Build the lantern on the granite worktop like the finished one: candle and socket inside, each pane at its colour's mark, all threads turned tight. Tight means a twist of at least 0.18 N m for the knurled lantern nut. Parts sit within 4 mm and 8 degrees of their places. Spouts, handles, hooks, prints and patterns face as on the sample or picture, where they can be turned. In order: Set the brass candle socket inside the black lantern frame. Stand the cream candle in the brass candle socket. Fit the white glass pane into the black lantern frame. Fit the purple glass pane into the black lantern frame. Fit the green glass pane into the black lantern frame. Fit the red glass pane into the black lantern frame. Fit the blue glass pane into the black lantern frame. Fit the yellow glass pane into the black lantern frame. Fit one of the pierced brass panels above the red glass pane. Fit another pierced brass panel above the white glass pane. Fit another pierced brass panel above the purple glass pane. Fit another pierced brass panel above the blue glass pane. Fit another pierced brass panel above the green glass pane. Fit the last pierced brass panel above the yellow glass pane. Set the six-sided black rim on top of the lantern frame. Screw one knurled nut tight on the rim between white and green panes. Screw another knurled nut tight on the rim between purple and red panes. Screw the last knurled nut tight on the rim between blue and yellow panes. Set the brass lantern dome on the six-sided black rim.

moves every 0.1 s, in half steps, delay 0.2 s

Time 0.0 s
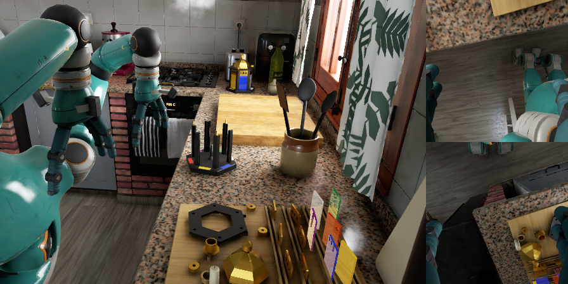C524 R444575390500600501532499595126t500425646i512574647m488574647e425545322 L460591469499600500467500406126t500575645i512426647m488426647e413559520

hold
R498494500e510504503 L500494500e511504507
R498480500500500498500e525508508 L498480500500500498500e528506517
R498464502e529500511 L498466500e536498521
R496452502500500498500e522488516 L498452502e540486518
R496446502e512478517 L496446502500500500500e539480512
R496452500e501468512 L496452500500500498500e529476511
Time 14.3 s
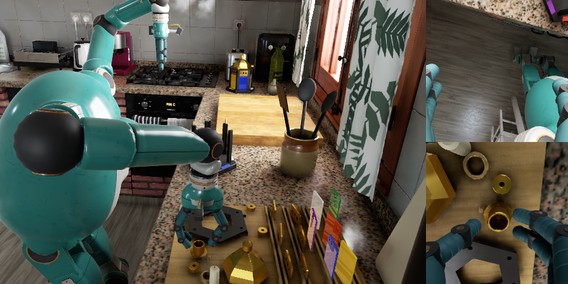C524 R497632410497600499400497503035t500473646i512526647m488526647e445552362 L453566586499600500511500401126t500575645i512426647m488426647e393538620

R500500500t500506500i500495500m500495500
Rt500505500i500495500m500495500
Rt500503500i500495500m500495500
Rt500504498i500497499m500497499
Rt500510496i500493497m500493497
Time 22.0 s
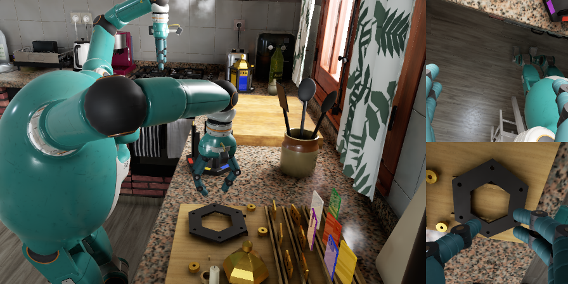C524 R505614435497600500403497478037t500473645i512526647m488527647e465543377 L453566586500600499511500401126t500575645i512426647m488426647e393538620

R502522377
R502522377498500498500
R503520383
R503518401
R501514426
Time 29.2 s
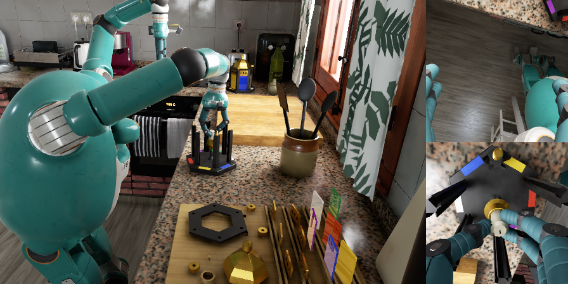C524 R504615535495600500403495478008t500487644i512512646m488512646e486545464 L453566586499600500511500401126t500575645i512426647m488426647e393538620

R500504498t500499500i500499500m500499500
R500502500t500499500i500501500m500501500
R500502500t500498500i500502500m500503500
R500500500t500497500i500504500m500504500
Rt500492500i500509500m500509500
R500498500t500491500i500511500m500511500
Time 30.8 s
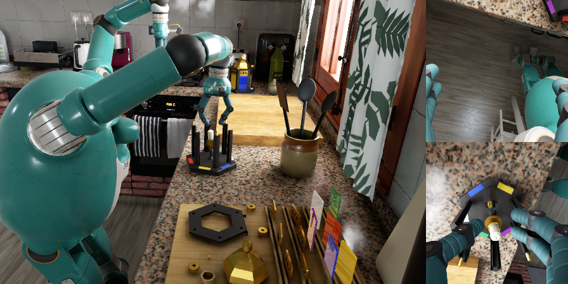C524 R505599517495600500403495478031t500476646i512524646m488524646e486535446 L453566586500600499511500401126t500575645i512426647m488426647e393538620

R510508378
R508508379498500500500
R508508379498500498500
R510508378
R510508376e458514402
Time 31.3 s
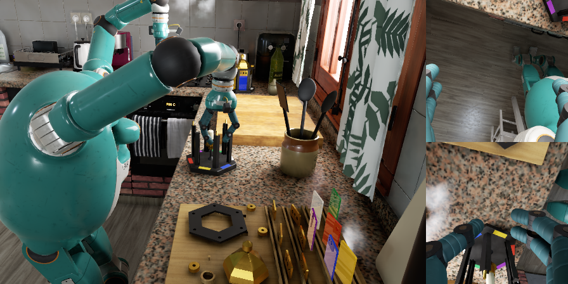C524 R507601483495600500403496478031t500476646i512524646m488524646e483534414 L453566586500600500511500401126t500575645i512426647m488426647e394538620

R510508378500500500500e451514406
R511506380500500498500
R510508378
R510508378498500498500
R508508379
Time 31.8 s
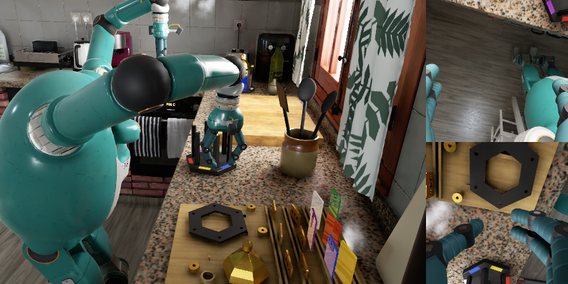C524 R510603450497600500403497478031t500476646i512524646m488524646e471538387 L453566586500600499511500401126t500575645i512426647m488426647e393537620

R508508379500500498500
R510506378
R510508378
R510508378498500498500
R510508378
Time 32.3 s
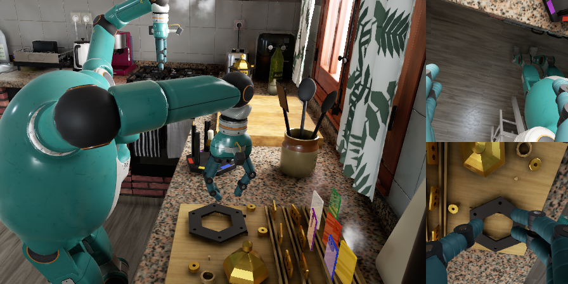C524 R512605416498600501403498478031t500476646i512524646m488524646e455546369 L453566586500600500511500401126t500575645i512426647m488426647e393538620

R510506378
R510508378
R510508378500500498500
R509508383
R507506403498500498500
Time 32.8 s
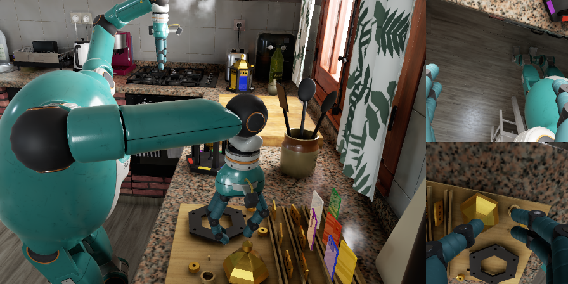C524 R515607382499600500403499478031t500476646i512524646m488524646e444551362 L453566586500600500511500401126t500575645i512426647m488426647e393538620

R505504427
R504502459
hold
hold
hold
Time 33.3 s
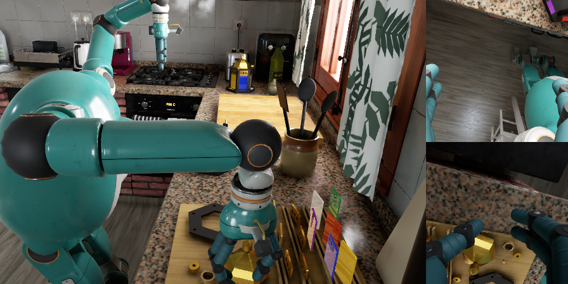C524 R516608359500600500402500478031t500476646i512524646m488524646e442553361 L453566586500600500511500401126t500575645i512426647m488426647e393537620

B500500501
B500499508
B499498521
B498496536
B498495549
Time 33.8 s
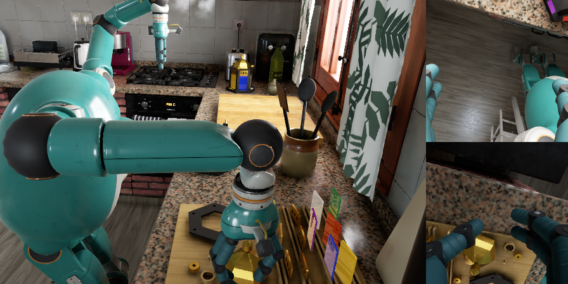C524 R518608360500600500403500477031t500476646i512524646m488524646e443553361 L452566587499600500512500401126t500575645i512426647m488426647e392537619

B498494559
B498493566
B498493570
B498493571
B498493568
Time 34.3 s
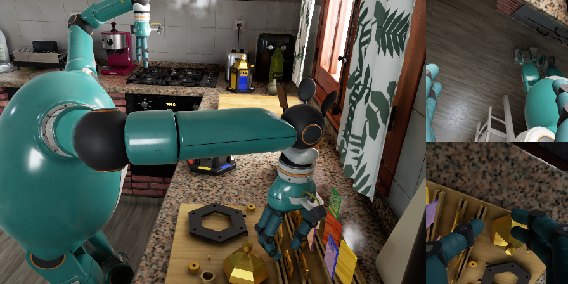C524 R540608382500600500409500459031t500476646i512524646m488524646e467553369 L432566592500600499531500405126t500575645i512426647m488426647e367538613

B498494562
B498495552
B498496541
B499498527
B500499513
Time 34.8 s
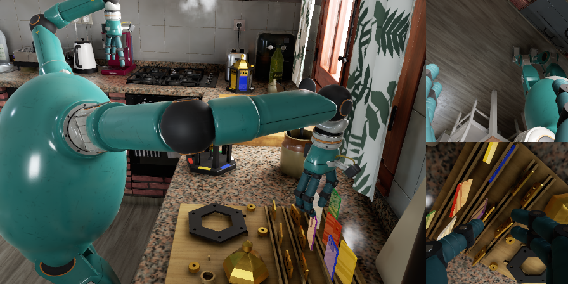C524 R562608416500600500422500438031t500476646i512524646m488524646e494553385 L406566593500600499553500415126t500575645i512426647m488426647e338538598

hold
hold
hold
hold
hold
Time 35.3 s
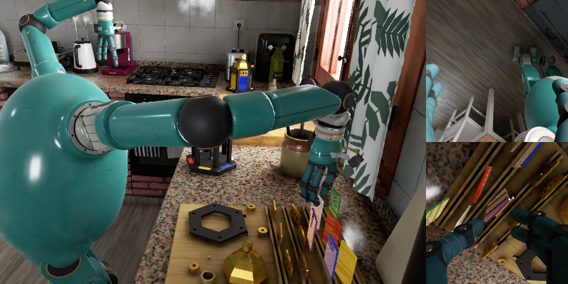C524 R565608424500600500425500434031t500476646i512524646m488524646e499553389 L401566593500600499557500418126t500575645i512426647m488426647e332538594

hold
R508494521498514502500t500505500i500496500m500495500
R518490544498532504500
R527504568497554506500i500496500
R532524579495570509500t500504499
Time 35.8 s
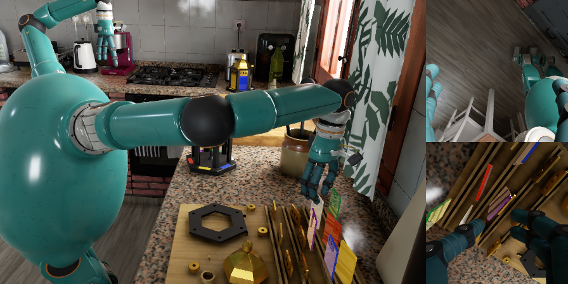C524 R566608425499600500422499437030t500477646i512523646m488523647e500553391 L401566593500600499557500418126t500575645i512426647m488426647e332537594

R531530575497564506500t500509496i500494498m500494498
R526524562498548504500t500499500i500498500m500499500
R513514535500526502500t500497501
Rt500495502m500502501
hold
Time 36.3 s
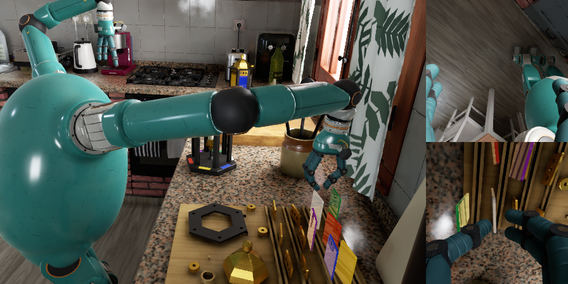C524 R574613445492600499401492487016t500484644i512517646m488517646e512554408 L401566593500600499557500418126t500575645i512426647m488426647e332537594

R500498498500500500500
hold
hold
R500522500t500504500i500497500m500496500
R500542500t500505500i500496500m500495500
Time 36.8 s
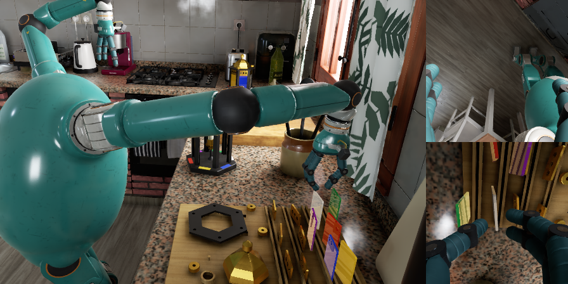C524 R574613446492600499401492489020t500481646i512518646m488518646e513554410 L401566593500600499557500418126t500575645i512426647m488426647e332537594

R500544500500502500500t500505500i500496500
R500534500t500505500i500496500m500495500
R500520500t500505500i500496500m500495500
R500508500t500505500i500496500m500495500
Rt500505500i500496500m500495500
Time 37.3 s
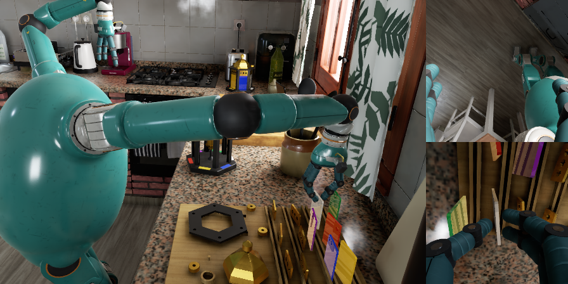C524 R574622446492600499401492489009t500487646i512514646m488512647e514557409 L401566593500600499557500418126t500575645i512426647m488426647e332537594

Rt500505500i500496500m500495500
Rt500501500i500496500m500498500
Rt500504498i500498499m500497498
Rt500512494i500492497m500491496
R500500500t500520490i500487494m500486493
Rt500521488i500485492m500484492
Ri500485493m500483492
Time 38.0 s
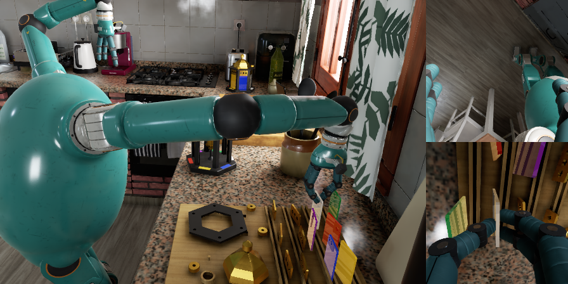C524 R574622446492600499401492489000t500492645i512509646m488508646e514557409 L401566593500600499557500418126t500575645i512426647m488426647e332537594

R500496500
R500480500t500519489i500485493
R498460502
R490436519e495472507
R478424538500498500500
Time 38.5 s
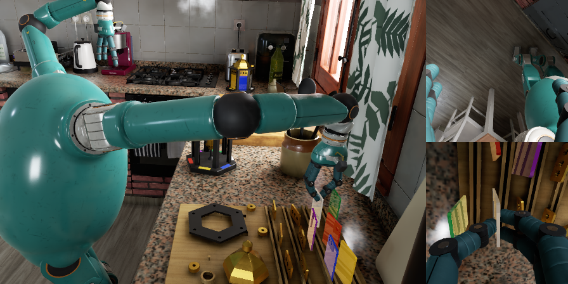C524 R574619446492600499401492489000t500493645i512509646m488508646e513557409 L401566593500600499557500418126t500575645i512426647m488426647e332537594

R460436564
R448458585500496502500
R443470596
R441474598500496500500
R439472596500496500500
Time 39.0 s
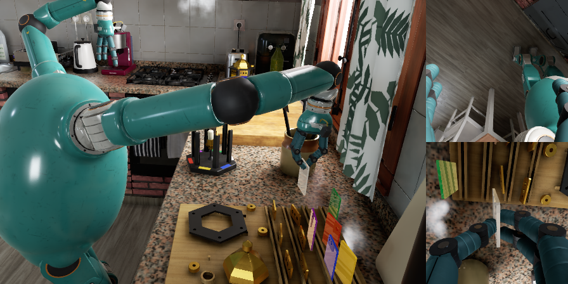C524 R564604461492600499401492487000t500493645i512509646m488508646e513550412 L401566593500600499557500418126t500575645i512426647m488426647e332538594

R439472596500496502500e504476544
R441472596500496502500
R441472596500496500500
R441474596500496500500
R441472596502496500500
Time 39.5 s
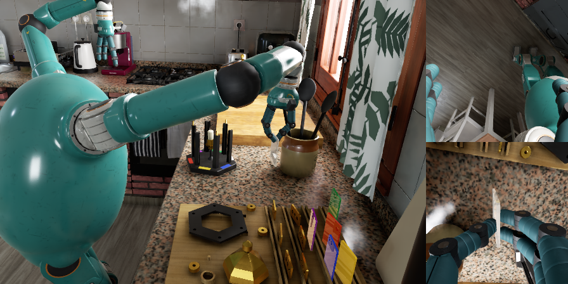C524 R548596488492600498402492484000t500493645i512509646m488508646e514545423 L401566593500600499557500418126t500575645i512426647m488426647e332537594

R441472596502496502500
R441472596500496502500e493480577
R441474596500496500500e488478582
R443472596e482478582
R443474594502496500500
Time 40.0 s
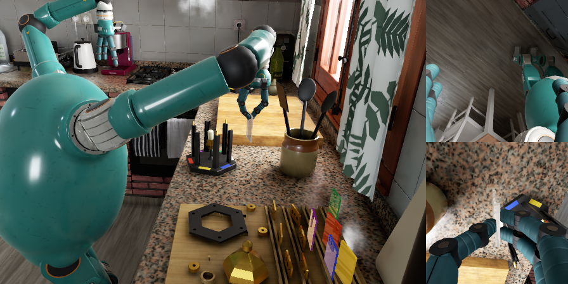C524 R532589515492600498402492480000t500493645i512509646m488508646e515540442 L401566593500600499557500418126t500575645i512426647m488426647e332537594

R446478586
R460496564
R478514538
R492514517500500500500
hold
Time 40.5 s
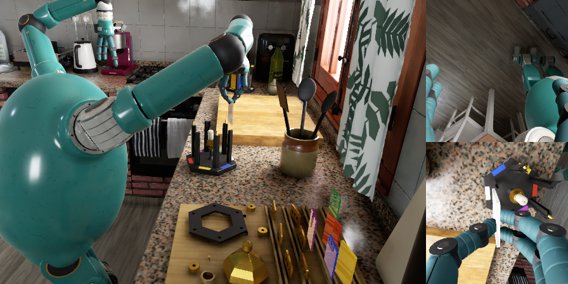C524 R518585536493600498403492478000t500493645i512509646m488508646e510536464 L401566593500600499557500418126t500575645i512426647m488426647e332537593

hold
R500500498
hold
R500502500500498502500
R500508500500494502500
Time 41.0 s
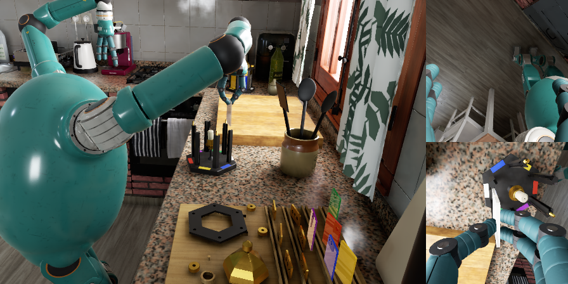C524 R518586538493600498403492478000t500493645i512509646m488508646e509537466 L401566593500600499557500418126t500575645i512426647m488426647e332537594

R500516502500490502500
R502520502500492502500
R500526500
R500544500
R500564500
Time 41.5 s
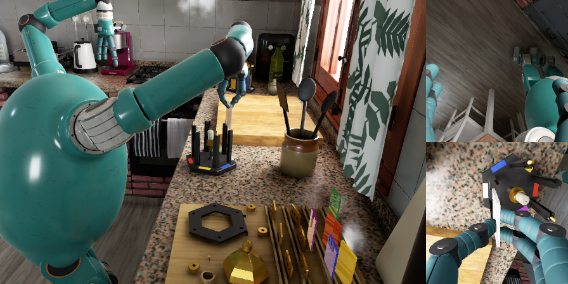C524 R518590538491600498404491472000t500493645i512509646m488508646e510539466 L401566593500600499557500418126t500575645i512426647m488426647e332537594

R500578500
R500582500
R500582500
R500576500
R500558500
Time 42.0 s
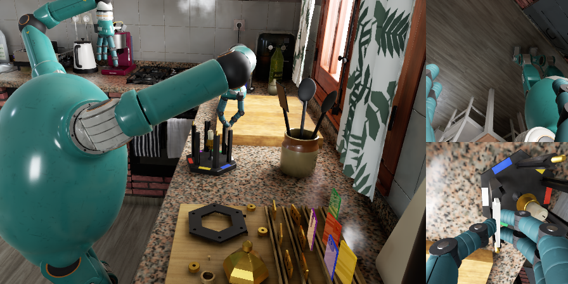C524 R518609538491600498404491472000t500493645i512509646m488508646e514546465 L401566593500600499557500418126t500575645i512426647m488426647e332537594

R500536500e502510502
R500516500
hold
hold
hold
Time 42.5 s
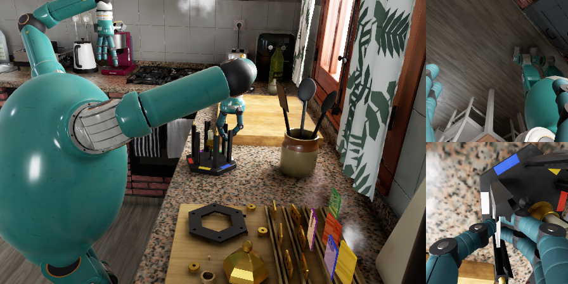C524 R518620538491600498404491472000t500493645i512509646m488508646e516551465 L401566593500600499557500418126t500575645i512426647m488426647e332537593

R500504498t500514493i500488494m500487494
R500502498t500505498i500496498m500495498
Rt500499500i500501500m500501500
R500498498t500498500i500502500m500502500
R500486498t500497500i500503500m500503500
R498470500t500496500i500504500m500504500
R490444499502500498500t500487500i500512500m500512500
R475430494502500496500i500509500
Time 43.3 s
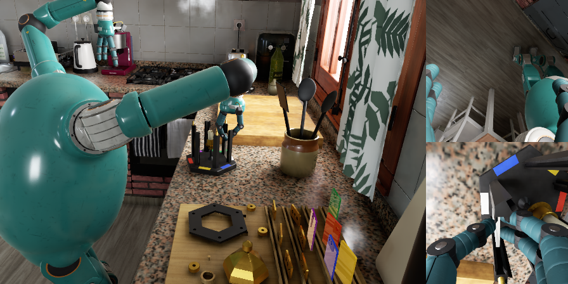C524 R518619538491600498404491472004t500490645i512511646m488510647e516551465 L401566593500600499557500418126t500575645i512426647m488426647e332537593

R450434487501500494500i500507500
R434452482501500492500
R442480483499500494500
R461504490
R482510496500502500500
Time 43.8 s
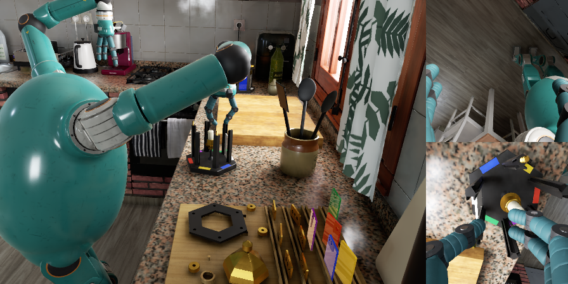C524 R508603535496600499404496472027t500478645i512521646m488521647e513541461 L401566593500600499557500418126t500575645i512426647m488426647e332537593

hold
R500500500500500500500
hold
R500506500
R502524500
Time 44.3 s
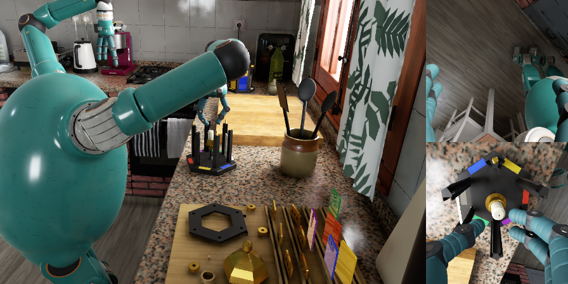C524 R503604534497600499404497473027t500477645i512522646m488522647e512540460 L401566593500600499557500418126t500575645i512426647m488426647e332537593

R500542500500498500500
R500544500
R500536500e503508506
R500520500
hold
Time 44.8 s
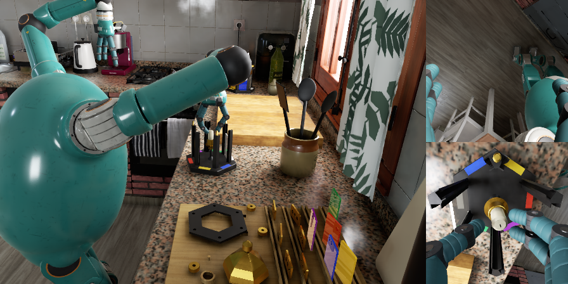C524 R503612534497600499404497472028t500477645i512522646m488522647e514543461 L401566593500600499557500418126t500575645i512426647m488426647e332537593

hold
hold
Rt500504500i500497500m500496500
R502500502t500505500i500496500m500495500
R504500502m500495500
Rt500505500i500496500m500495500
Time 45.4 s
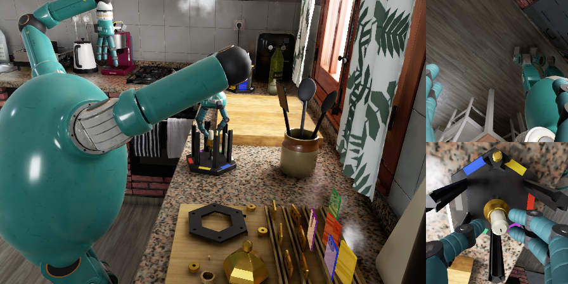C524 R503614534497600499404497472025t500479645i512520646m488520647e514543461 L401566593500600499557500418126t500575645i512426647m488426647e332537594

Rt500503500i500496500
Rt500503499i500498500m500497499
Rt500506498i500496499m500495498
hold
Rt500503499i500499499m500497499
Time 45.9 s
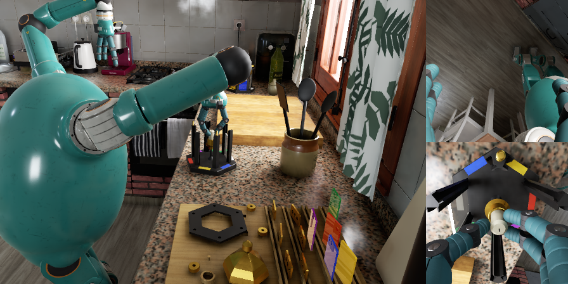C524 R504614534497600499404497472014t500484645i512516646m488515647e514543461 L401566593500600499557500418126t500575645i512426647m488426647e332537594

Ri500499499
hold
Rt500501500i500499500m500499500
R500498500t500499500i500501500m500501500
R500496500t500498500i500502500m500502500
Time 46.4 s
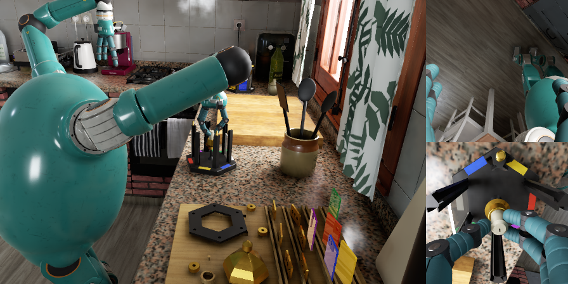C524 R504614534497600499404497472013t500485645i512515645m488515646e514543461 L401566593500600499557500418126t500575645i512426647m488426647e332537594

Rt500497500i500504500m500504500
R500496500t500496500i500505501m500505500
Rt500493500i500506501m500506500
R500498500t500494500m500505500
R500494500i500503500
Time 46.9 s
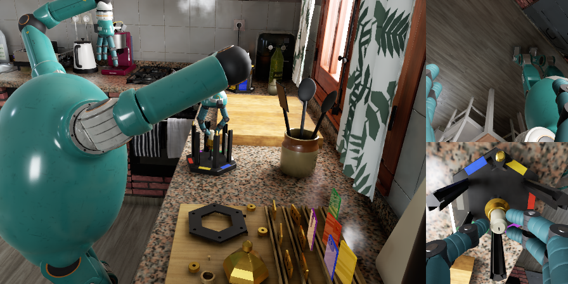C524 R504613534497600499404497472021t500481645i512519646m488519646e514543461 L401566593500600499557500418126t500575645i512426647m488426647e332537594

R502478500t500498500i500502500
R504458496
R514434477500502500500
R527424451500506500500
R547450421500508500500
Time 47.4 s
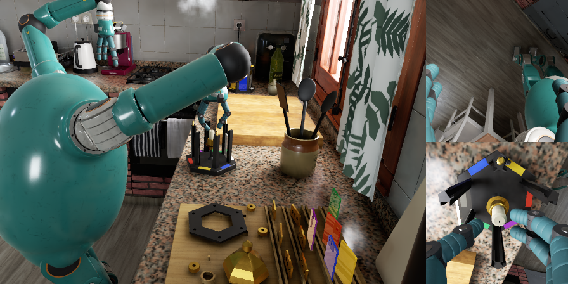C524 R504606533497600499404497472030t500476645i512523646m488523647e513541460 L401566593500600499557500418126t500575645i512426647m488426647e332537594

R559488400498508502500
R564512389498510502500
R562516390498510502500e500514396
R560518392498512502500
R562518394498512500500
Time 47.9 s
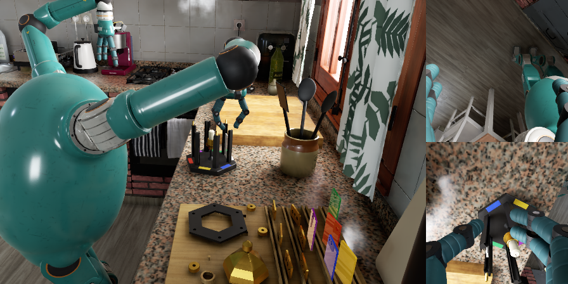C524 R518599509496600500402496480030t500476645i512523646m488523647e514539437 L401566593500600499557500418126t500575645i512426647m488426647e332537594

R564520391498512500500
R562520392500514502500
R562518390500514502500
R562518392498512502500
R564518391498512500500
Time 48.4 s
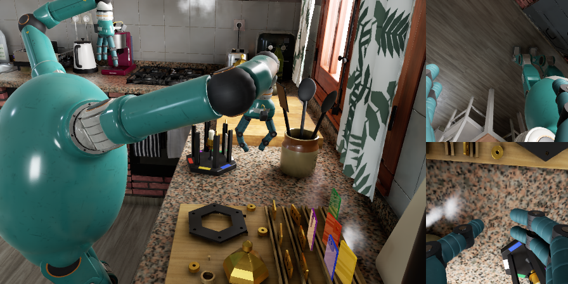C524 R535604479494600500400494492030t500476645i512523646m488523647e511546411 L401566593500600499557500418126t500575645i512426647m488426647e332537593

R564518391498512500500
R564518391500512500500
R562518392500512502500
R562518392500510502500
R560518396498508500500e491504489
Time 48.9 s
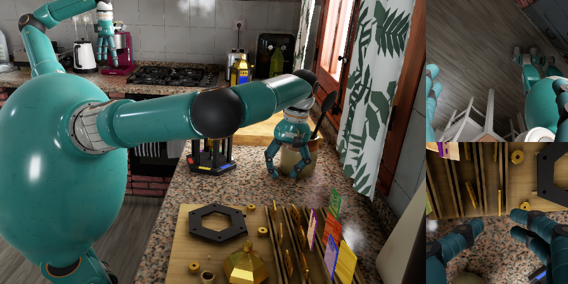C524 R552609448493600501400493504030t500476645i512523646m488523647e504551396 L401566593500600499557500418126t500575645i512426647m488426647e332537593

R550514413498506498500
R538510434500504498500
R521506464
R507502489
hold
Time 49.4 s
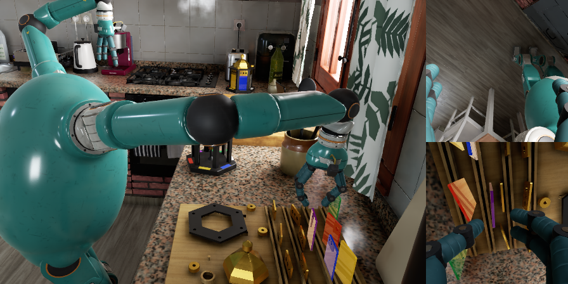C524 R565613425492600502401492510030t500476645i512523646m488523647e502553393 L401566593500600499557500418126t500575645i512426647m488426647e332538594

hold
hold
hold
R500520500498502500500t500504500i500495500m500495500
R500540500498504500500
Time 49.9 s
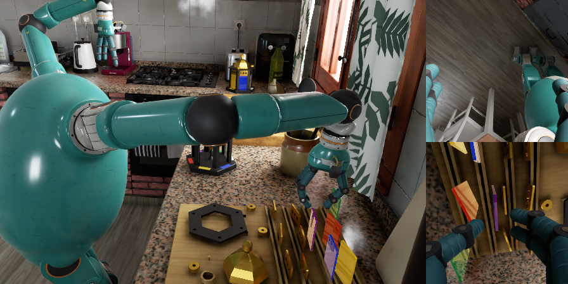C524 R566613425492600501401492510030t500476645i512523646m488523647e502553393 L401566593500600499557500418126t500575645i512426647m488426647e332537594

R498546500t500504500
R498536500t500504500i500495500m500495500
R500520500t500504500i500495500m500495500
R500506500t500504500m500495500
Rt500504500i500495500m500495500
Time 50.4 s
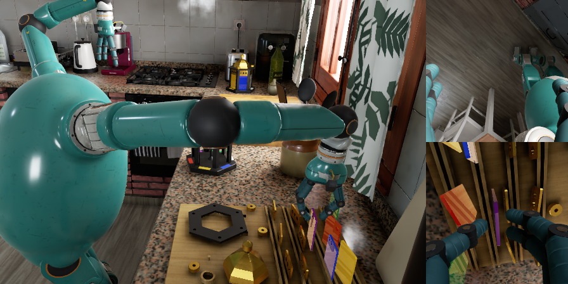C524 R565622425492600500401492512019t500481645i512517646m488517647e503555393 L401566593500600499557500418126t500575645i512426647m488426647e332537594

Rt500504500i500495500m500495500
Rt500504500i500495500m500495500
Rt500504500i500495500m500495500
Rt500504500i500495500m500495500
Rt500504500i500495500m500495500
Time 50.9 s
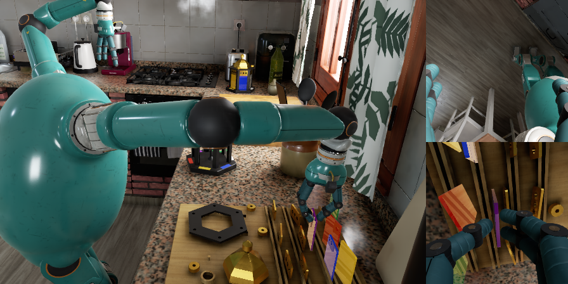C524 R565622425492600500401492511006t500487645i512510647m488510647e503555393 L401566593500600499557500418126t500575645i512426647m488426647e332537594

Rt500499500i500498500m500498500
Rt500507497i500495497m500494497
Rt500515492i500489494m500489494
Rt500521489i500486492m500485492
Rm500486493
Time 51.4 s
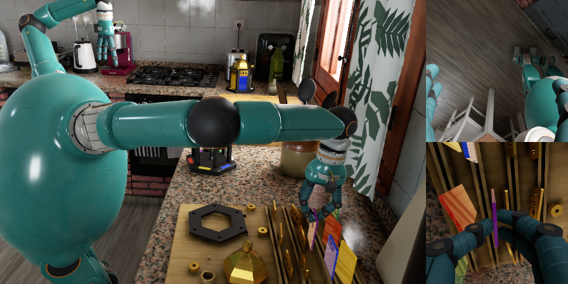C524 R565622425492600500401492511000t500489645i512507646m488506646e503555393 L401566593500600499557500418126t500575645i512426647m488426647e332537594

Ri500486493
hold
hold
R500478500
R498454504
R488432523500490500500
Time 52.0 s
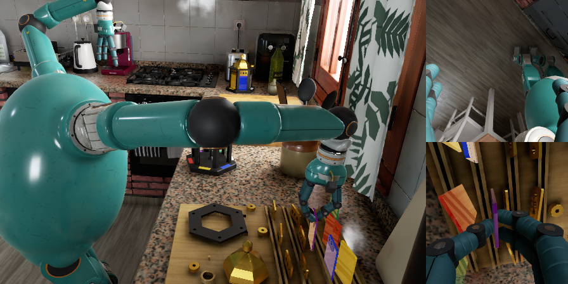C524 R565622425492600500401492511000t500491644i512506646m488506646e503555393 L401566593500600499557500418126t500575645i512426647m488426647e332537594

R472420547500478500500
R457432572500466500500
R445454594500456502500
R438466602500448502500e510480525
R438466604500442502500
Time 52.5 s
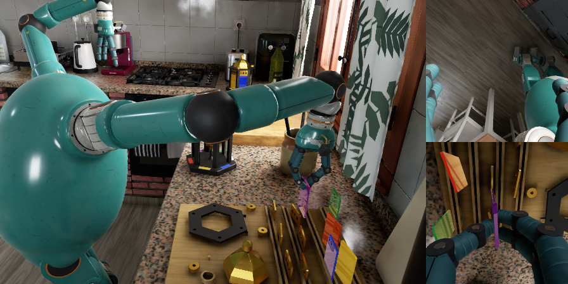C524 R558604437493600499401493492000t500491644i512506646m488506646e502552393 L401566593500600499557500418126t500575645i512426647m488426647e332537594

R436464603500438500500
R436466603500436502500
R438466602502432502500
R438466602502430502500e520472562
R438466602500430500500e519470571
